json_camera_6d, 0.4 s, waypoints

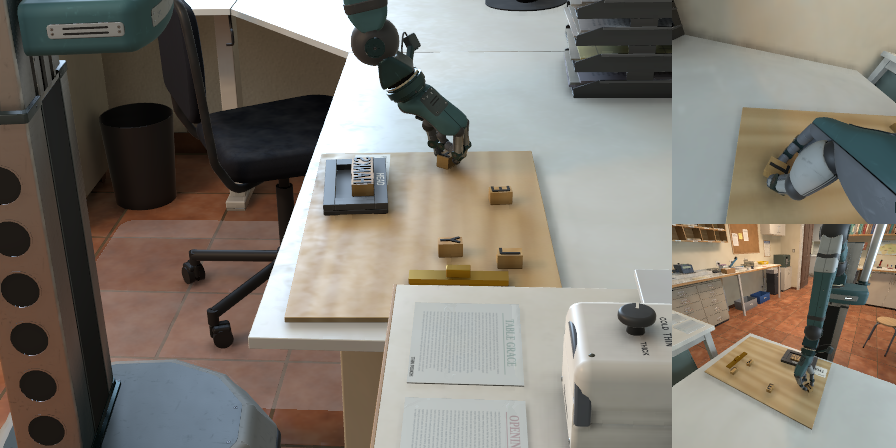R 184 -117 1853, 11 64 76, 80 39 -45, 8, tips 15 31 124, 15 65 125, 6 44 71. Base. Camera 732, -4 -90 -43
{"arm": {"position": [0.184, -0.117, 1.853], "rotation": [0.586, -0.662, 0.467, 0.803, 0.394, -0.448], "gripper": 0.008, "thumb": [0.015, 0.031, 0.124], "index": [0.015, 0.065, 0.125], "middle": [0.006, 0.044, 0.071]}, "base": [0.000, 0.000, 0.000]}

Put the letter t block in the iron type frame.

{"arm": {"position": [0.183, -0.124, 1.850], "rotation": [0.586, -0.662, 0.467, 0.802, 0.395, -0.448], "gripper": 0.000, "thumb": [0.015, 0.036, 0.123], "index": [0.016, 0.060, 0.124], "middle": [0.007, 0.044, 0.066]}, "base": [0.000, 0.000, 0.000]}
